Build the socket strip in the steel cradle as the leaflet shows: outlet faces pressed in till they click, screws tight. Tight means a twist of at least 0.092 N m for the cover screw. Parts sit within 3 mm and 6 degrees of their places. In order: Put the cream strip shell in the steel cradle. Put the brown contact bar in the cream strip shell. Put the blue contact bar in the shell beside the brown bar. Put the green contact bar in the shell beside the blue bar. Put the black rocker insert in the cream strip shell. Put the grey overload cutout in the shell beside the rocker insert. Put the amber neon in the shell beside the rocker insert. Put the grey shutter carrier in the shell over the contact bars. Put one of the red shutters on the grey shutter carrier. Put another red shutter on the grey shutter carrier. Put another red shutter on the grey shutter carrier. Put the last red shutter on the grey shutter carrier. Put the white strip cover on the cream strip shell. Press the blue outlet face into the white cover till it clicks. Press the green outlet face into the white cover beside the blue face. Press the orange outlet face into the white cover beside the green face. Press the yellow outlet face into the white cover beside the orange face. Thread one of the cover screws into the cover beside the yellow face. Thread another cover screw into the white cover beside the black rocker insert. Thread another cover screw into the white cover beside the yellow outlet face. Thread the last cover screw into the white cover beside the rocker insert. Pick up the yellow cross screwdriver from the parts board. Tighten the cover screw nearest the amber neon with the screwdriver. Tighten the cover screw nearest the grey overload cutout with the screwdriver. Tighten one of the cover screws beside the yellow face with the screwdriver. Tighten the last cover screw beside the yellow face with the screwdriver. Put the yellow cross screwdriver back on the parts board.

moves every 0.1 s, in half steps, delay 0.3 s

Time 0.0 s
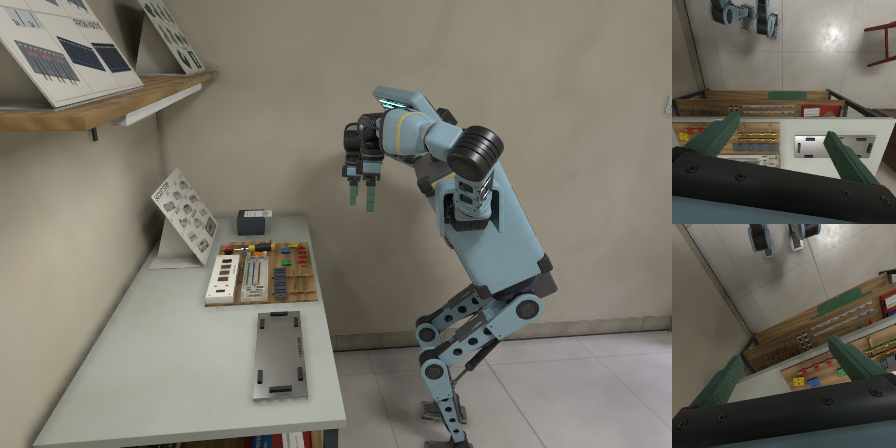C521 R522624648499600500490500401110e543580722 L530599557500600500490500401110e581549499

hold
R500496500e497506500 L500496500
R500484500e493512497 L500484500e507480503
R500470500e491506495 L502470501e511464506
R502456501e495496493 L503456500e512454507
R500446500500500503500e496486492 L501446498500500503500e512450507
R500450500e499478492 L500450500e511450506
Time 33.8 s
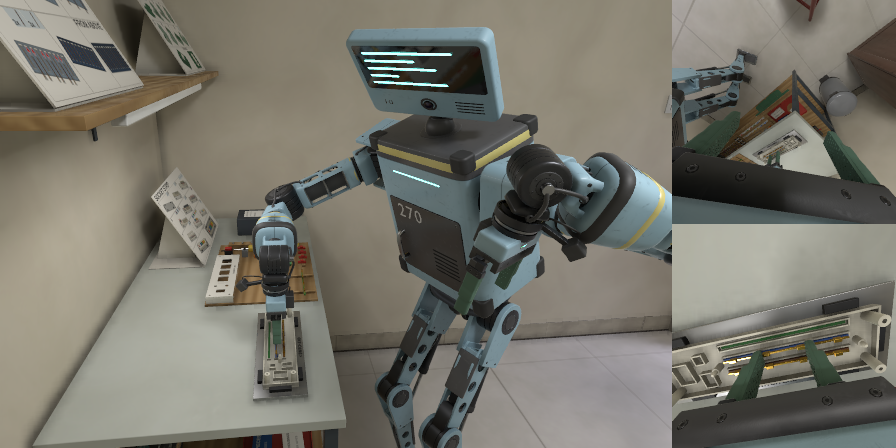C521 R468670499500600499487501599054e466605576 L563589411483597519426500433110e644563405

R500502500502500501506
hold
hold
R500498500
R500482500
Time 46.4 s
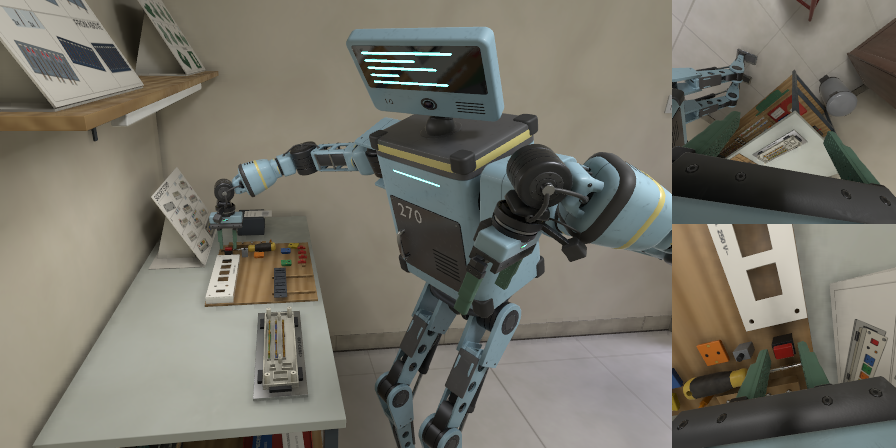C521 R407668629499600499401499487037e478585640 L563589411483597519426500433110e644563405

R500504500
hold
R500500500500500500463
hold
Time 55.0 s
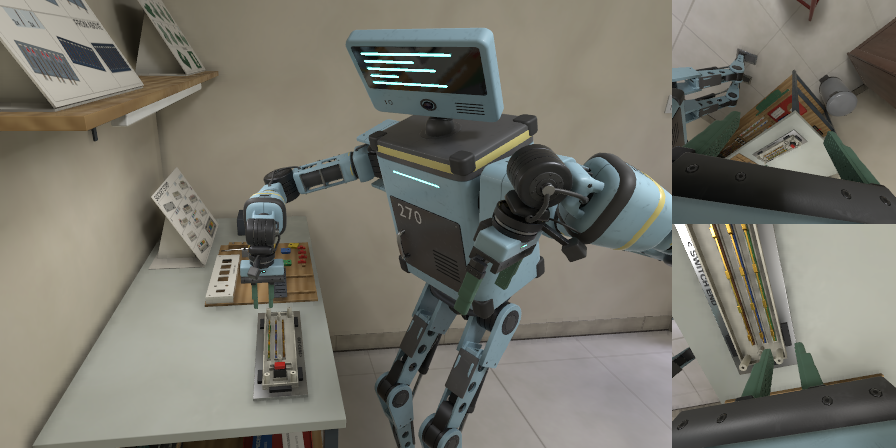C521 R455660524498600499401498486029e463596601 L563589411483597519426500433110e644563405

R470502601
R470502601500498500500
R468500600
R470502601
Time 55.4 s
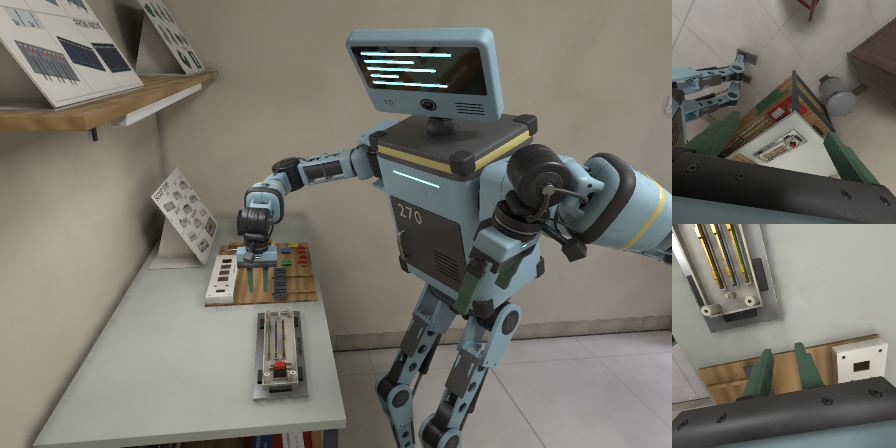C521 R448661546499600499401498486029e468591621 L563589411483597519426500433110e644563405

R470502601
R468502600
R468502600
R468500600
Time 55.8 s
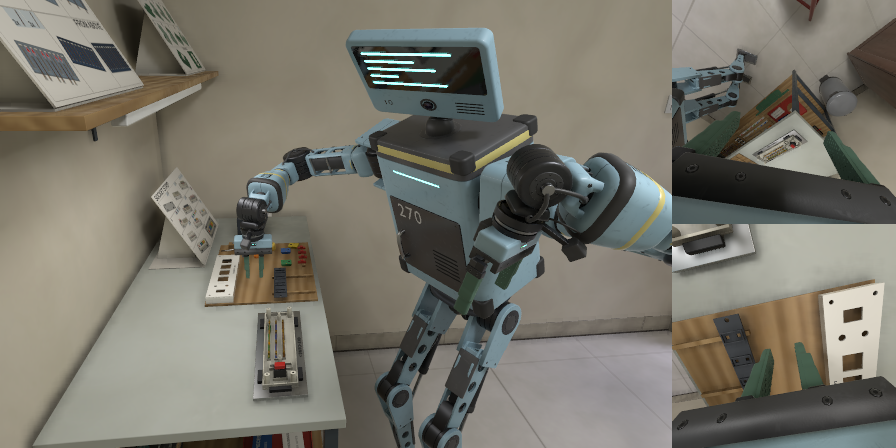C521 R441661569498600499401498485029e476586636 L563589411483597519426500433110e644563405

R470502601
R471502600500498500500
R470500601
R468500600
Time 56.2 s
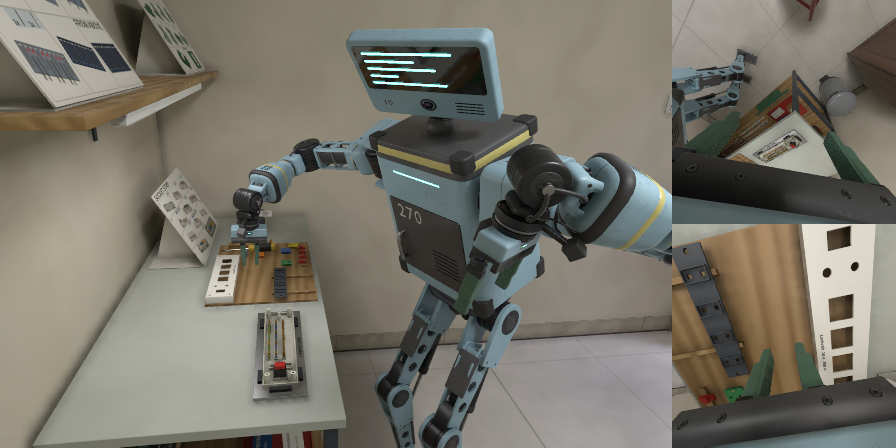C521 R434661591498600499401498485029e483581647 L563589411483597519426500433110e644563405

R469502599498500499500
R472502596
R472500586
R480500566
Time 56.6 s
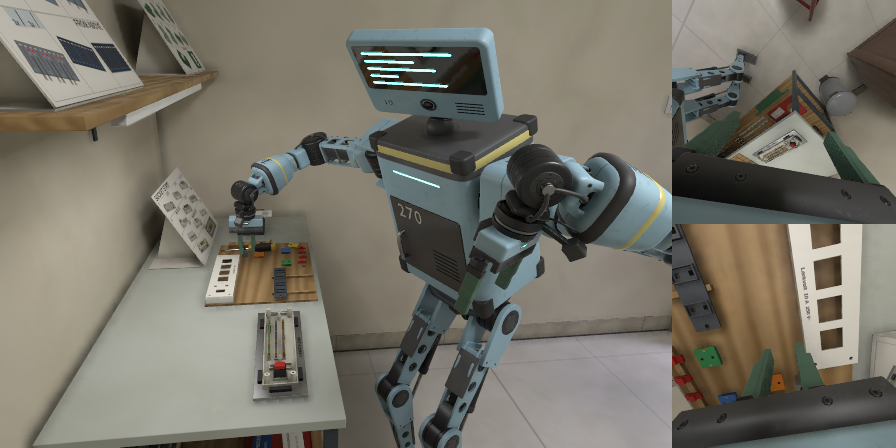C521 R427662614499600498401499484029e489577652 L563589411483597519426500433110e644563405

R488502544
R492500522
hold
hold
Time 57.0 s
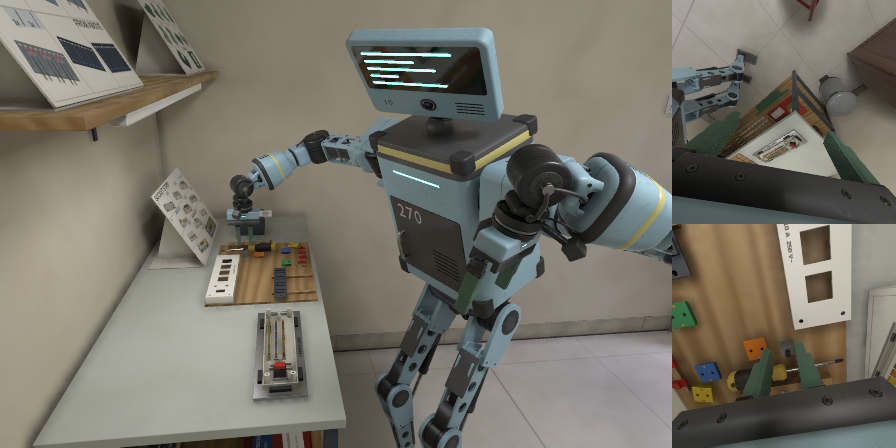C521 R422662629499600498401499484029e490576653 L563589411483597519426500433110e644563405

hold
R500512500500502500500
R499526502501504498500
R499534502501504498500
R500536500500504500500
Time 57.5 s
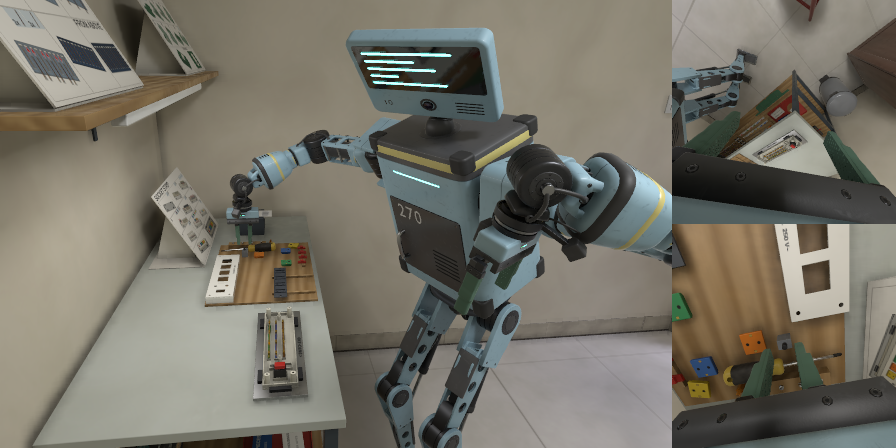C521 R422662630499600498401499484029e490576653 L563589411483597519426500433110e644563405

R500530500
R500520500
R500512500
hold
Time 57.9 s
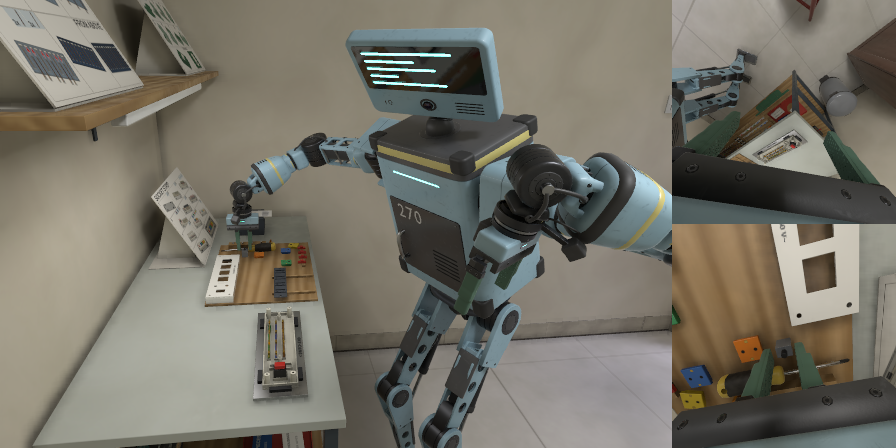C521 R422670630500600499401499487029e488579651 L563589411483597519426500433110e644563405

hold
R500498500502500501471
hold
R500500500
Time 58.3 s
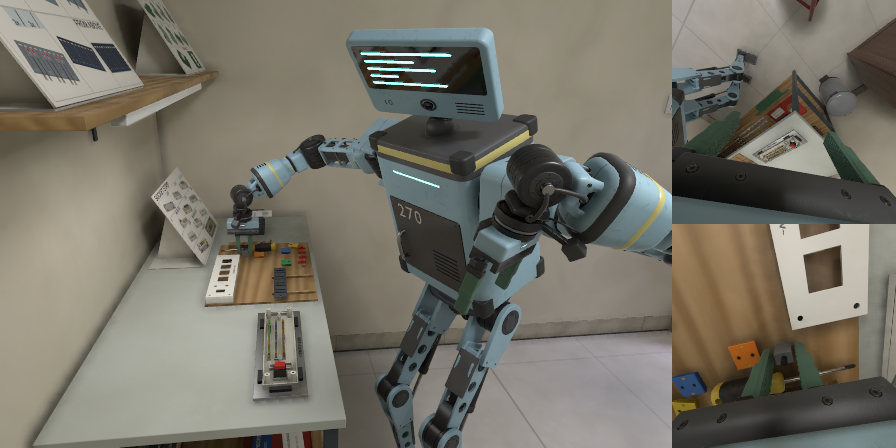C521 R422672630499600499401499487029e487580650 L563589411483597519426500433110e644563405

hold
hold
hold
R500482500
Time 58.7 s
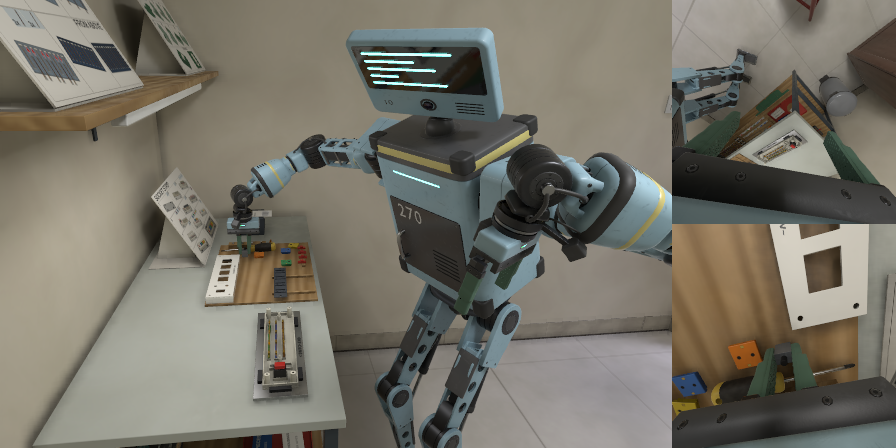C521 R422672630499600499401499487020e488580650 L563589411483597519426500433110e644563405

R501460498
R502436491
R508426481
R519446448497500500500
R528478417
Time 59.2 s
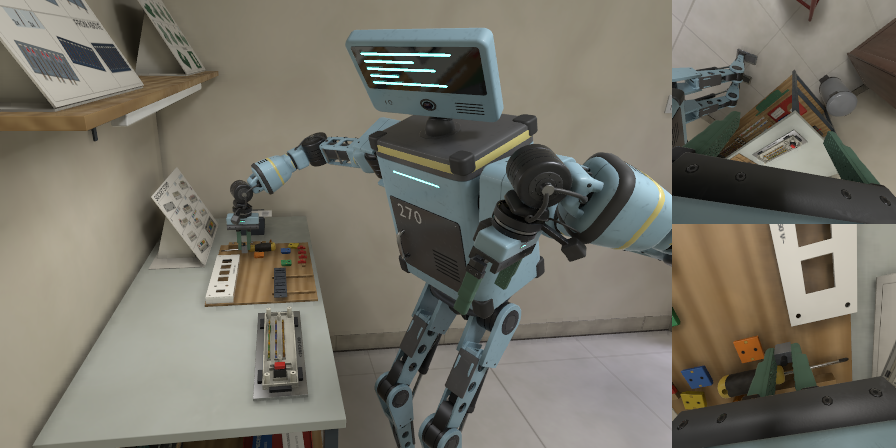C521 R422663629499600499401499487020e490577652 L563589411483597519426500433110e644563405

R531496404
R533500401497500500500
R533500401496500502500
R535500402e477506481
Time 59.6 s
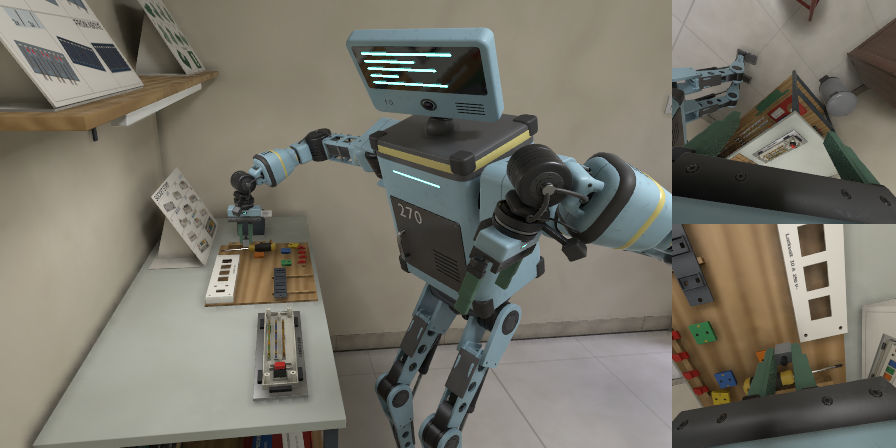C521 R427656613498600498401498487020e490575653 L563589411483597519426500433110e644563405

R535502402499500502500e473510476
R533500395497500503500
R535504400497500500500
R534500404497500500500
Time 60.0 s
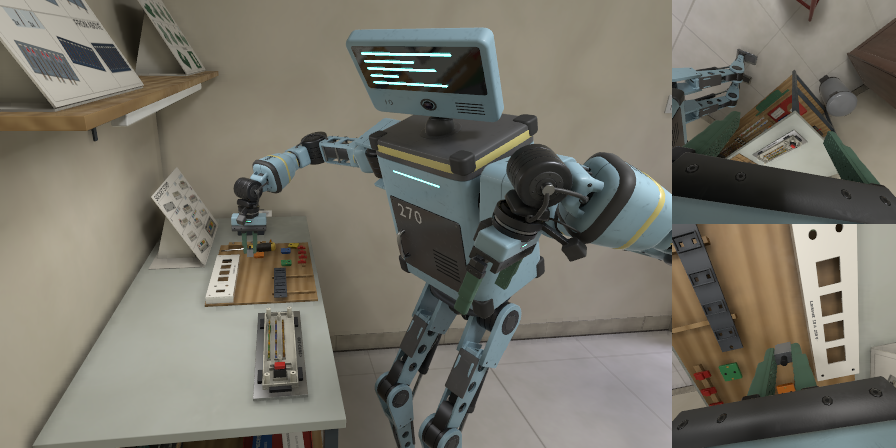C521 R435656592497600496401496487020e486577649 L563589411483597519426500433110e644563405

R535500402497500500500
R533500401496500502500
R533500401
R534500404499500502500
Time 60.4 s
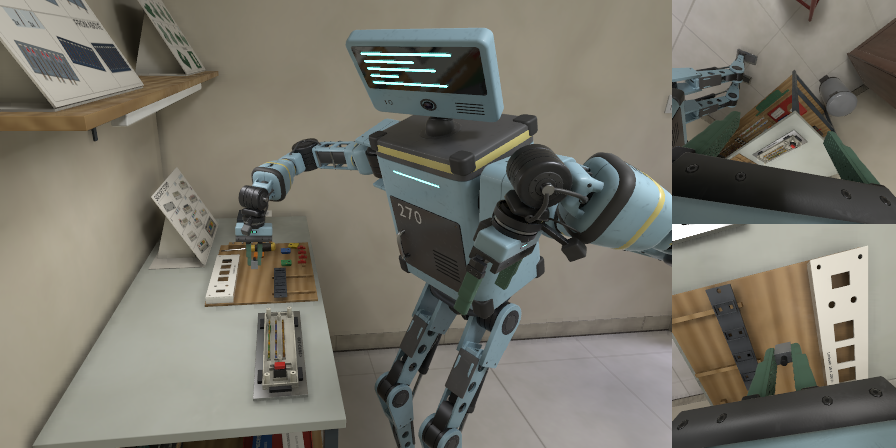C521 R443656569496600494401495487020e478583640 L563589411483597519426500433110e644563405

R532500403497500503500e464522430
R533500401e466520427
R533500401497500500500e470522422
R534502404497500500500
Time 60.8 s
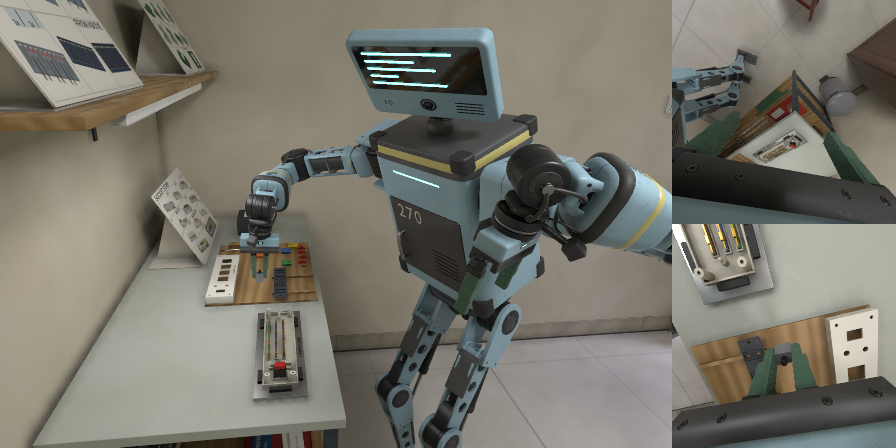C521 R450656548495600493401494488020e470589627 L563589411483597519426500433110e644563405

R534500404496500502500
R533500401
R533500401497500500500
R533500401
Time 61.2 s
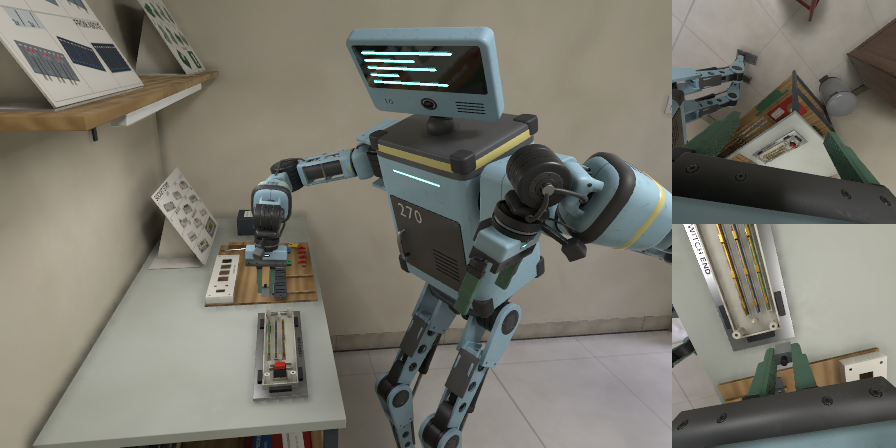C521 R458656526494599491401493488020e464594608 L563589411484597519426500433110e644562405

R533500401496500502500
R534500404
R534500404497500503500
R535500402497500503500
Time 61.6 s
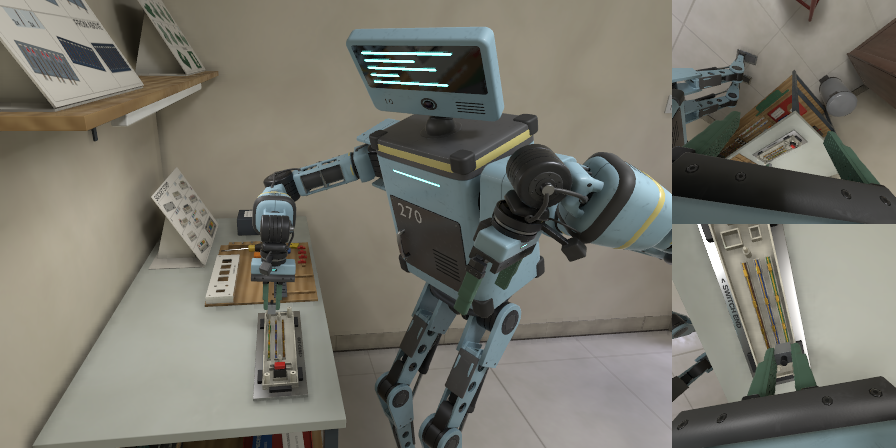C521 R465656504493599489401492488020e463598587 L563589411484597519426500433110e644562405

R534500404496500502500
R530502409496500502500
R524518429
R518532453
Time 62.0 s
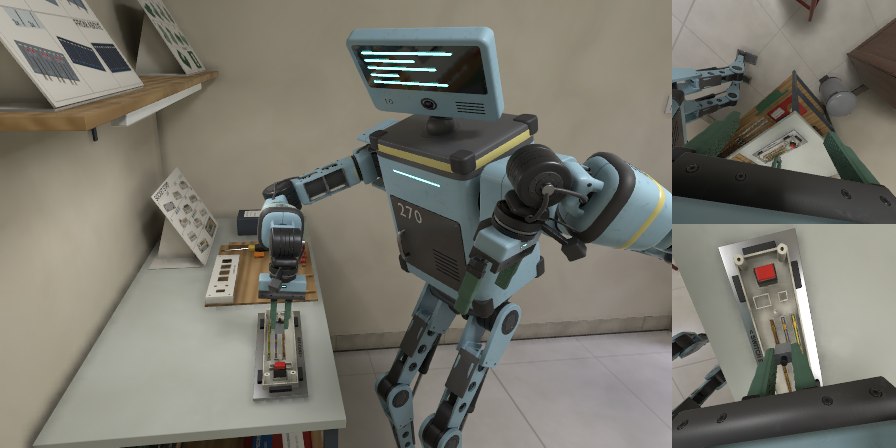C521 R473656482492599488401490488020e466600566 L563589411484597519426500433110e644562405

R508540478497500500500
R502536494
R500520500
R500506500
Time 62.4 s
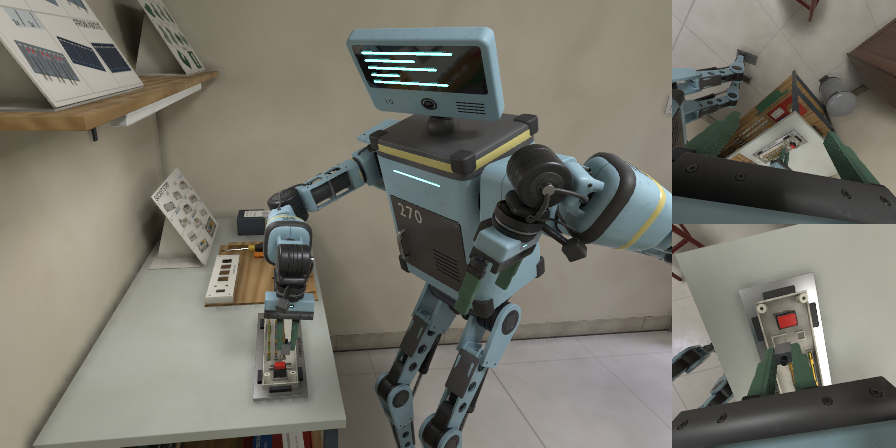C521 R477662471491599486401490488020e472603555 L563589411483597519426500433110e644563405

hold
hold
R500506500
R500512500
R502514501
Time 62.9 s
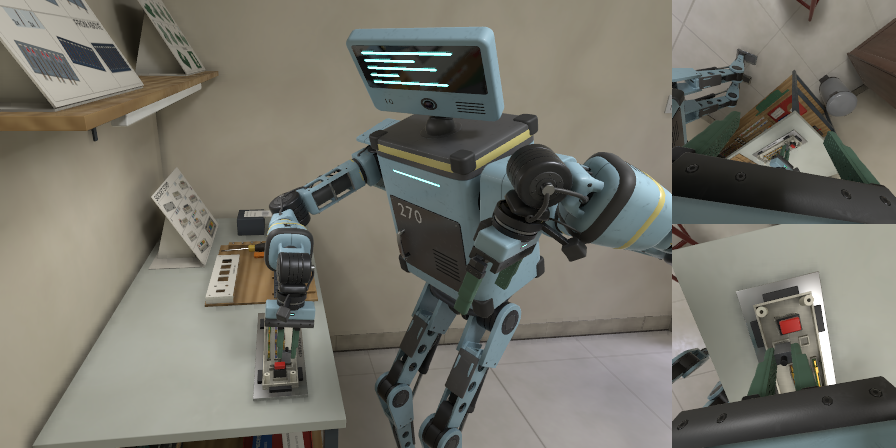C521 R477665471491599486401489488020e472604555 L563589411483597519426500433110e644563405

R502510501
R503506503
R503502505503500500500
R502502504515500491500
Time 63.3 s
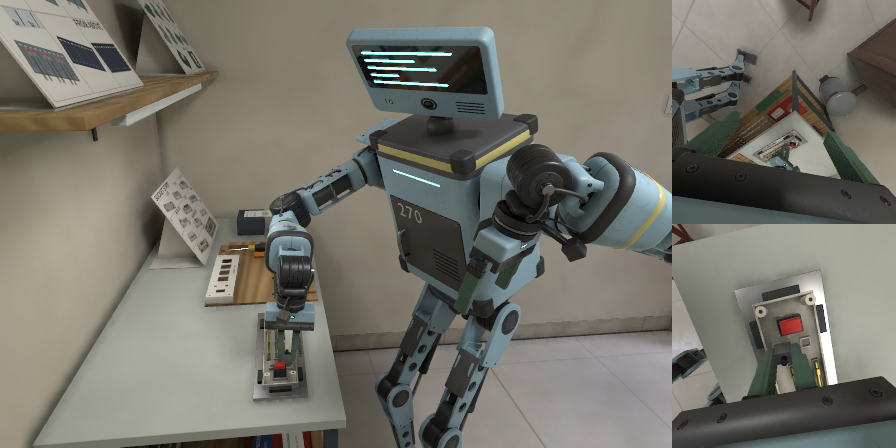C521 R477667471491599486401489488020e473605555 L563589411483597519426500433110e644563405

R500504497524498486500
R499508494519498489500
R498510496507500495500
R498506499501500498500
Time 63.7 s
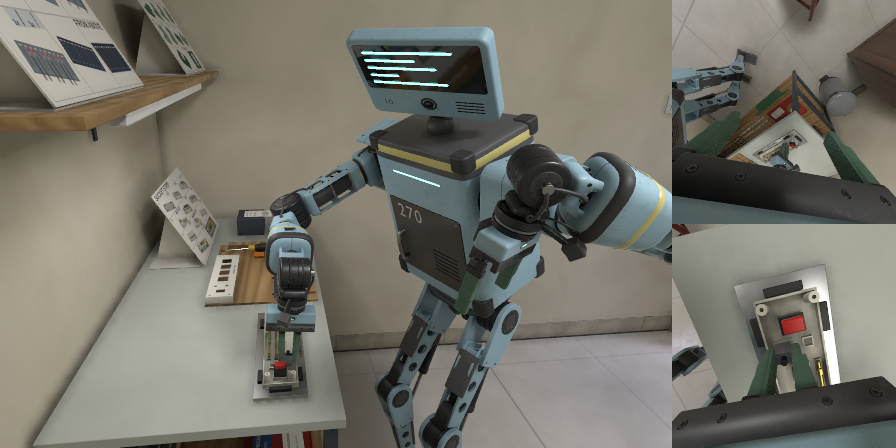C521 R477668471495600493401495488020e475604551 L563589411483597519426500433110e644563405

R500502500
hold
hold
R500500500500500500510
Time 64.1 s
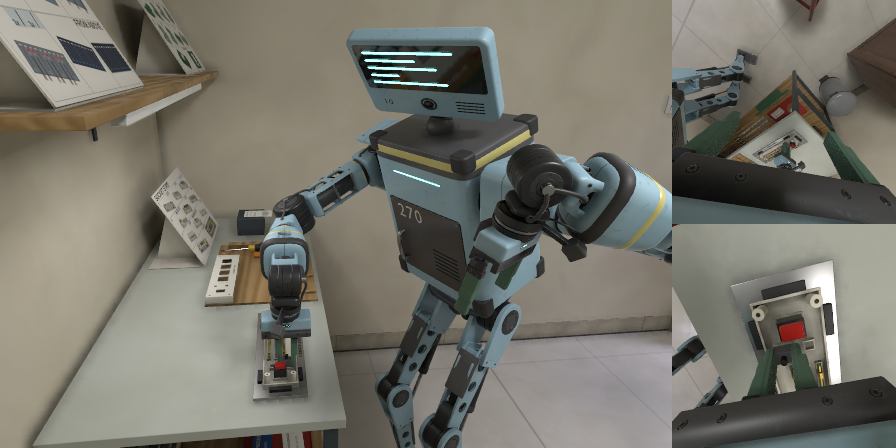C521 R477669471499600499401499487020e476604548 L563589411483597519426500433110e644563405

R500500500500500500506
hold
hold
R500490500
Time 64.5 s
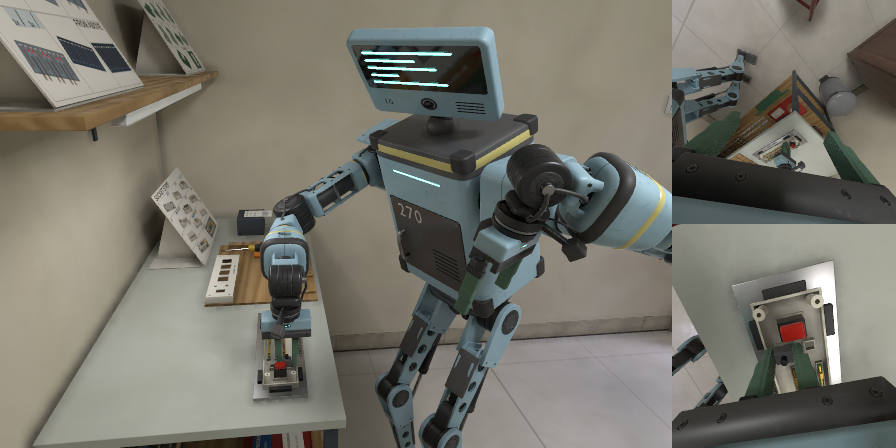C521 R477669471499600499401499487030e476604548 L563589411483597519426500433110e644563405

R500472500
R497456513
R491452537500498500500
R485464563500496500488
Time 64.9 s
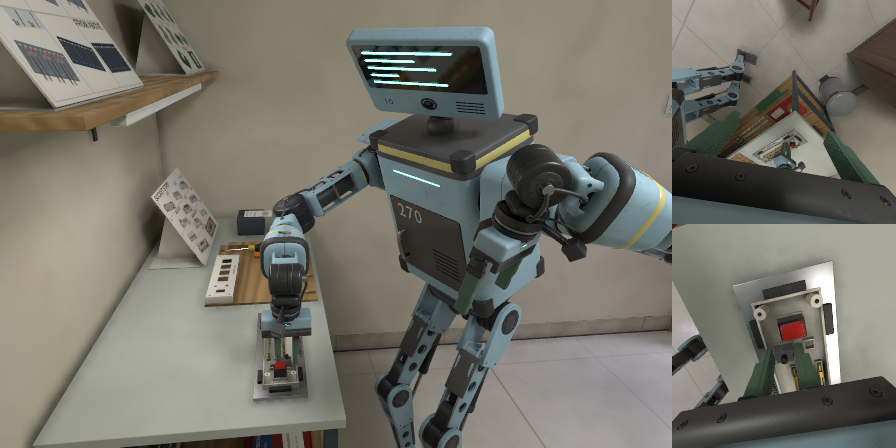C521 R477666471499600499401499487026e475603548 L563589411483597519426500433110e644563405

R483486589501494498500
R481498600501492498500
R481502603501492498500
R481502603501494498500
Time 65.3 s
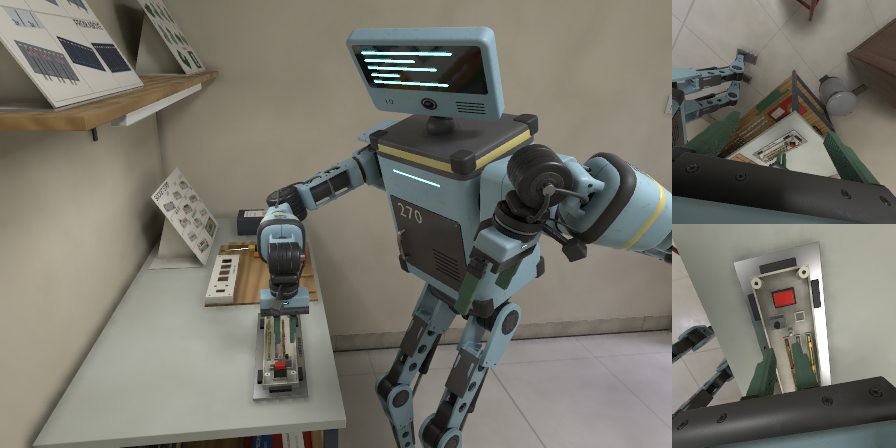C521 R475659484499600499401499484014e468601562 L563589411483597519426500433110e644563405

R480502605501494498500
R480502605500492500500e490482602
R481502603502492501500
R481502603503494500500
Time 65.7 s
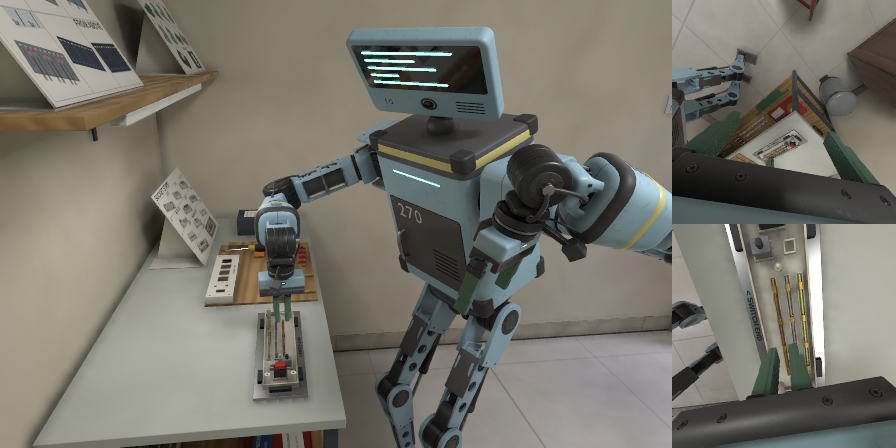C521 R470659507500600499402499479014e463600585 L563589411483597519426500433110e644563405

R480502602501494498500
R481502603500492500500
R481500603500492500500
R480500602500494500500
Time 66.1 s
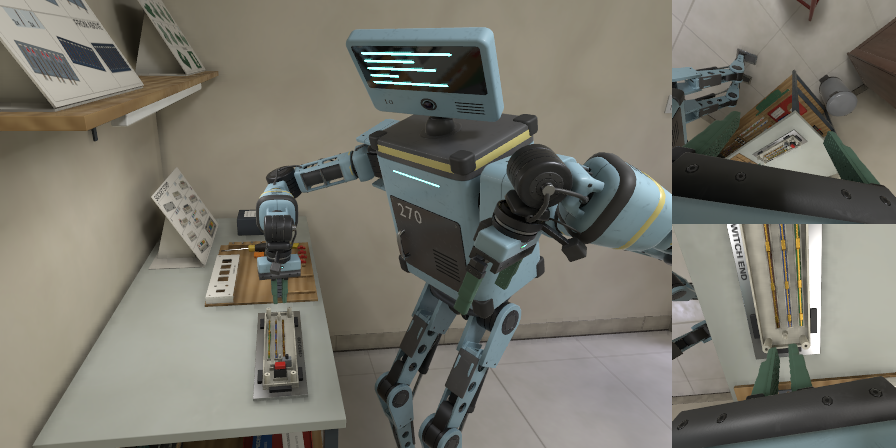C521 R466660530499600499404499473014e464596607 L563589411483597519426500433110e644563405

R480502602500494500500
R481502603501492498500
R481502603501492498500
R481502603500494500500
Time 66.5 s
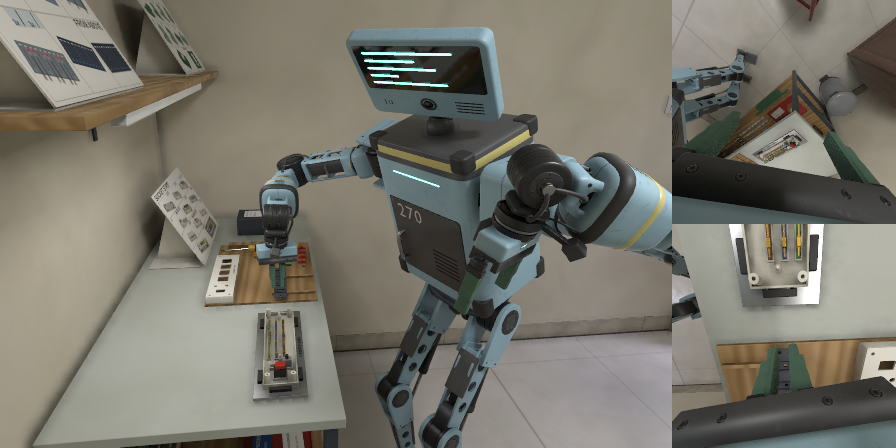C521 R461660553499600499405498468014e472590629 L563589411483597519426500433110e644563405

R481500603500494500500
R481500603500492500500
R479502603502492501500
R481502603501494498500
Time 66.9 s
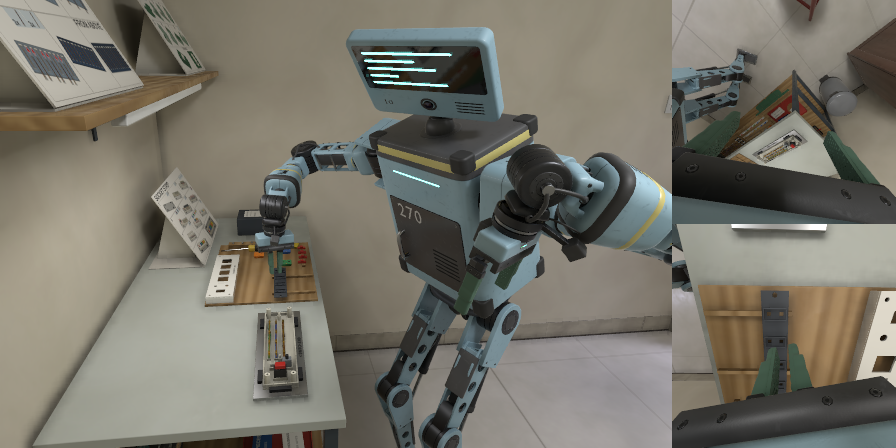C521 R457661576499600499407499463014e483581646 L563589411483597519426500433110e644563405

R481500603501494498500
R481500603500492500500
R480502602500492500500
R480502602500494500500e538480523
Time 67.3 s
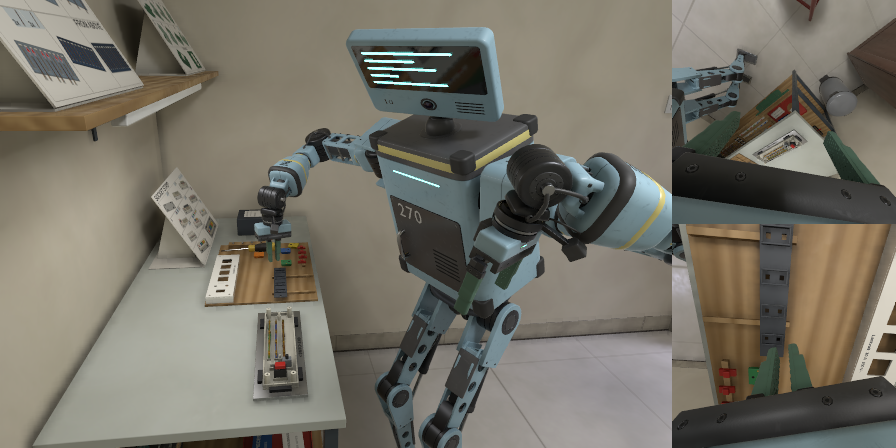C521 R453661599499600499409499458014e494573656 L563589411483597519426500433110e644563405

R481500603500494500500
R481500603500492500500
R483504601501492498500
R481500597500494500500
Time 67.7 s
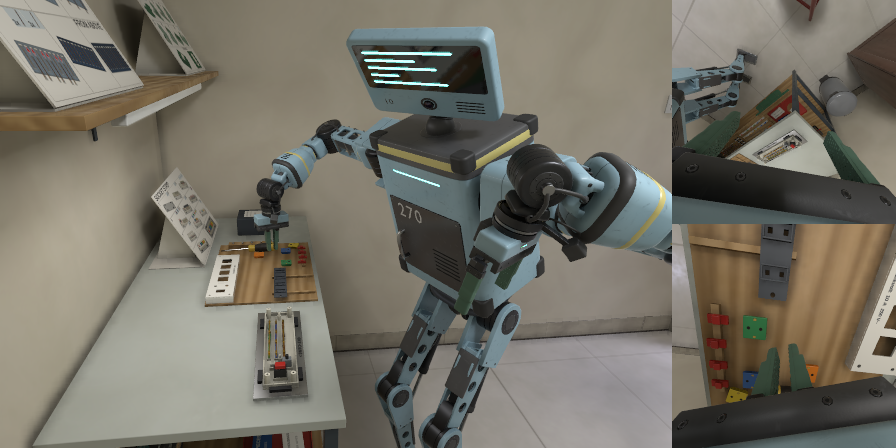C521 R448661622499600499412498453014e503567661 L563589411483597519426500433110e644562405

R482500593500494500500
R486500578500494500500
R489500555
R494500533502498501500
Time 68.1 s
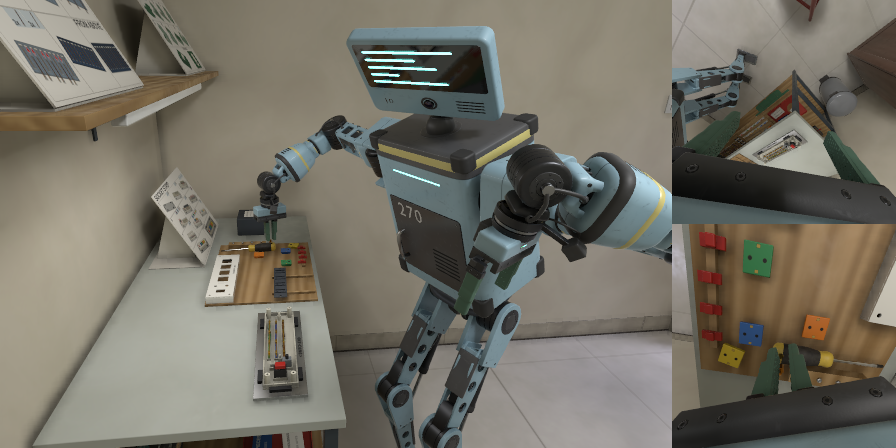C521 R444662644500600499414499448014e507564663 L563589411483597519426500433110e644562405

hold
R500500503500500500500
hold
hold
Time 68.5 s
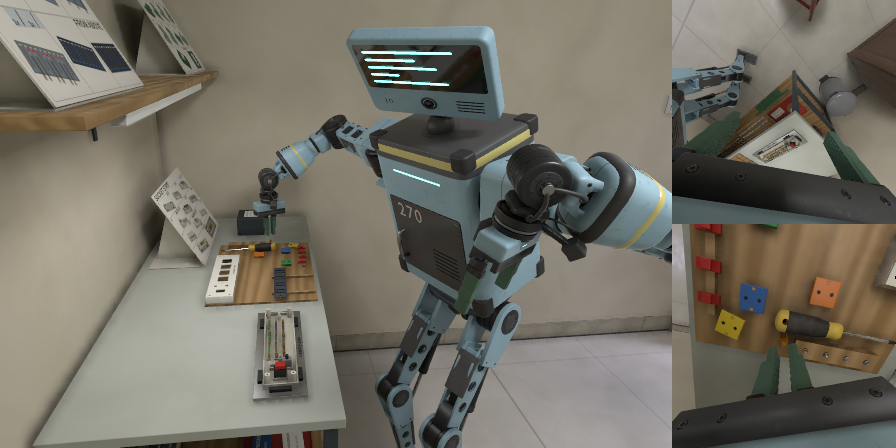C521 R442662652499600499416499446014e507564663 L563589411483597519426500433110e644562405

R497520500500498500500
R496538502500496500500
R496540502
R499530502
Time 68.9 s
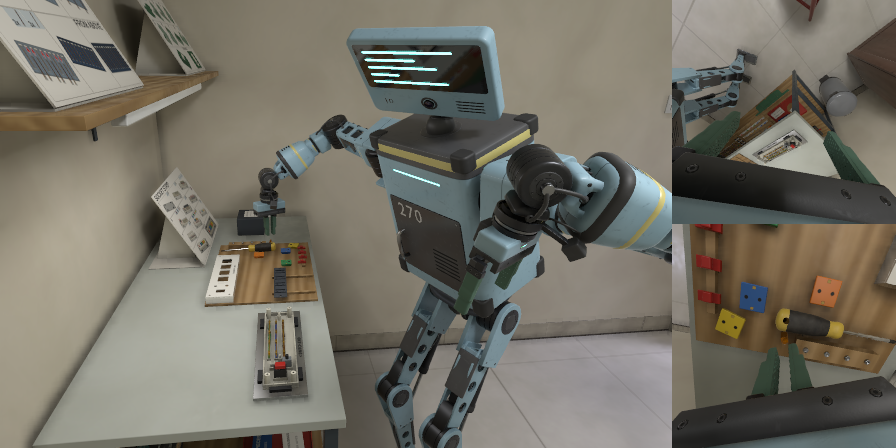C521 R442663652499600499416499446014e506565663 L563589411483597519426500433110e644562405

R500518500
hold
hold
R500500500500500500486
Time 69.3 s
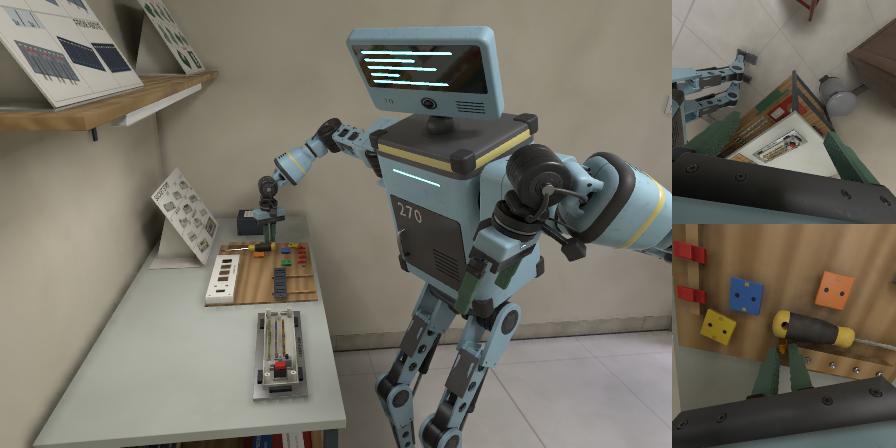C521 R442670653499600499417499445014e503567661 L563589411483597519426500433110e644562405

hold
hold
hold
hold
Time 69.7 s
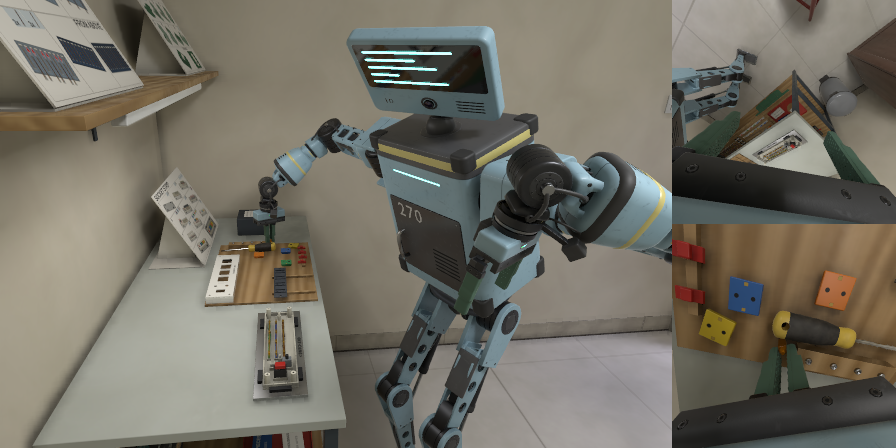C521 R442670653499600499417499445009e503567661 L563589411483597519426500433110e644562405

hold
R500480500
R501458498
R503436490e528484513
R503426474500502500500e531482512
R508448442498504499500e518490507
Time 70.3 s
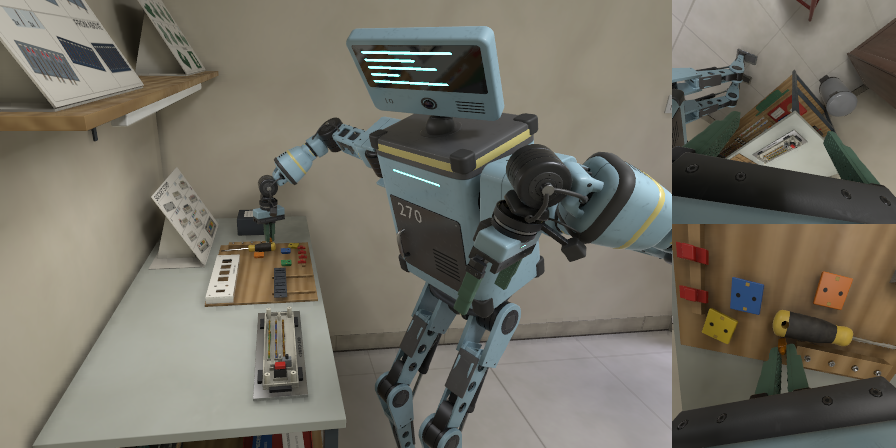C521 R442666653499600499416499445009e505565662 L563589411483597519426500433110e644562405

R512480412500506497500
R515498399500508497500
R514500396497508497500
R516502394497506497500
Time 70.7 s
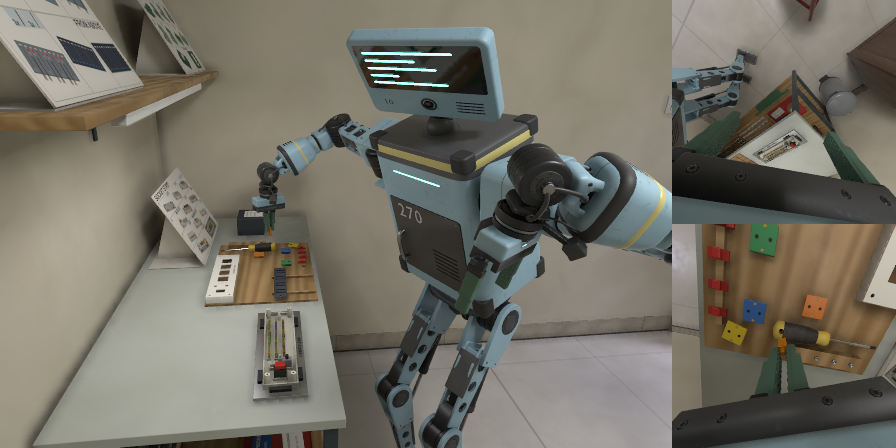C521 R444655640500600499415499447009e508563664 L563589411483597519426500433110e644563405

R514502396500506497500
R514500396500508497500
R514500396497508497500
R516502397497508497500
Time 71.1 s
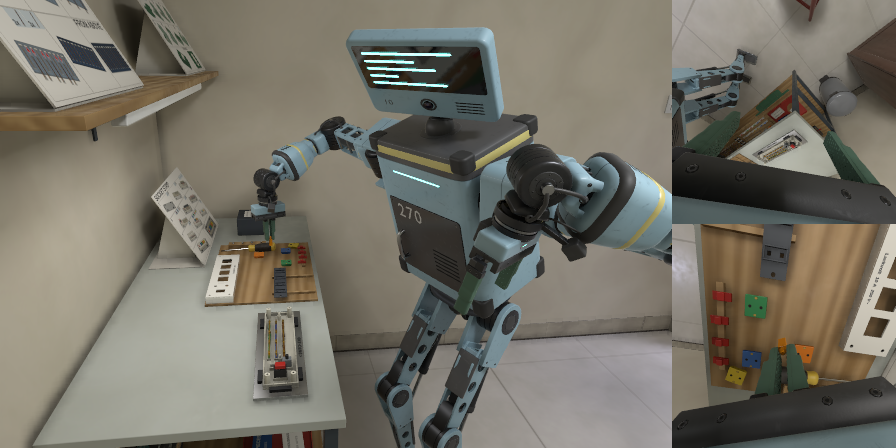C521 R447655617501600498412500452009e502567661 L563589411483597519426500433110e644563405

R516502397498508499500
R514502396498506499500
R513500395498506499500
R514500396500508497500e443534444
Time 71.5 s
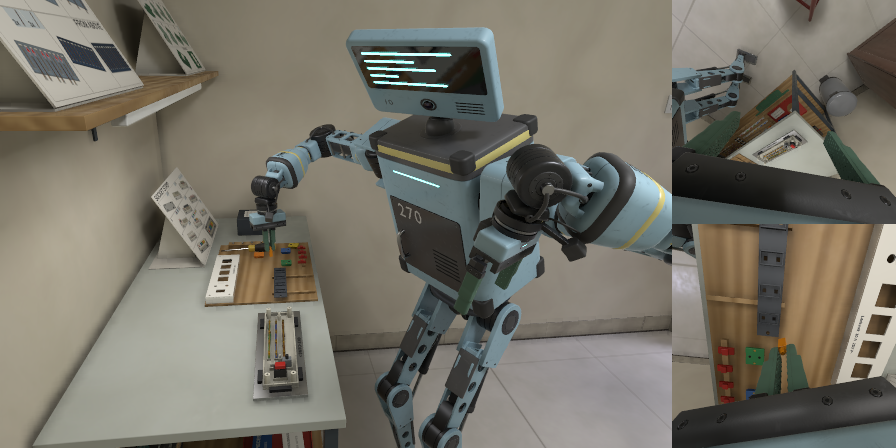C521 R450655594503600496409501458009e492573655 L563589411483597519426500433110e644563405

R514500396498508496500
R514500396497508497500
R516502397498508499500
R514500396498506499500
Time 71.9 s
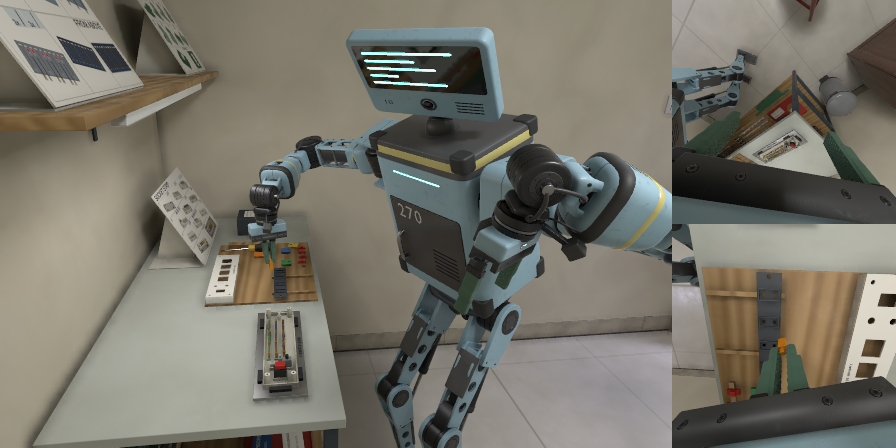C521 R454655571505600495407503463009e480581643 L563589411483597519426500433110e644563405

R514500396498506499500
R514500396498508499500
R514500396500508497500e465522410
R514502396498508496500e470516407
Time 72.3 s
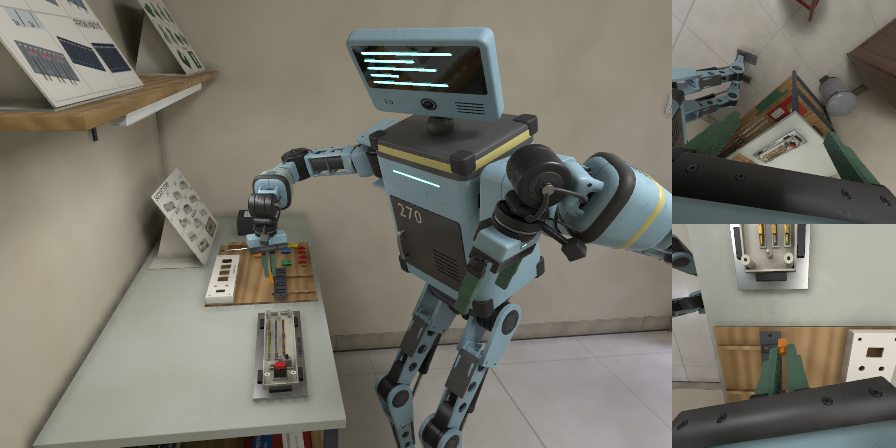C521 R457655547506600494405504468009e470589626 L563589411484597519426500433110e644563405

R516502397497506497500
R517500396498506499500
R516500394498508499500
R514500396498508499500
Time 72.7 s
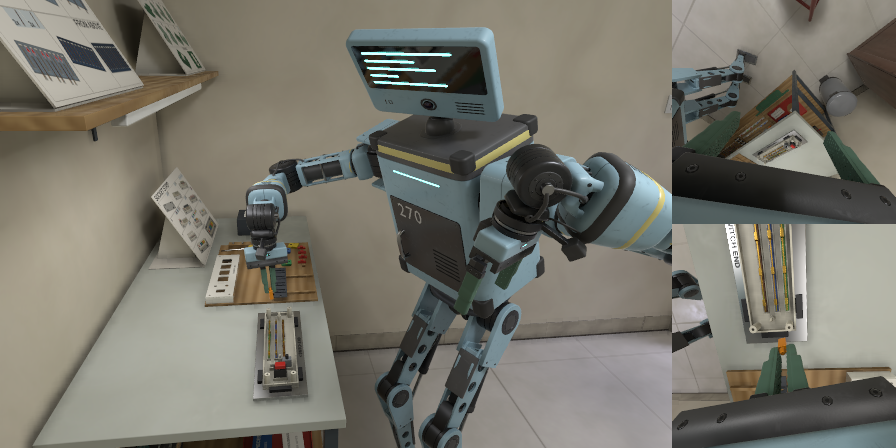C521 R461655524508599493404506473009e463594605 L563589411483597519426500433110e644563405

R514500396498508499500
R514500396497508497500
R514500396497506497500
R516500397498506499500
